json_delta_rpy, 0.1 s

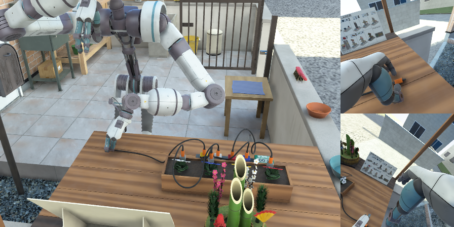R 598 69 566, 1 0 -100, 100 0 1, 119, tips 21 -14 152, 30 130 154, 6 130 155. L 532 56 17, 1 -30 -95, -100 -1 0, 18, tips 24 -32 133, 25 -85 135, 9 -54 93. Camera 1709 598 926, -85 -17 -50, -19 98 -2

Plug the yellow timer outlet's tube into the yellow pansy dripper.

{"left": {"position": {"x": 1.3, "y": 0.5, "z": -1.4}}}
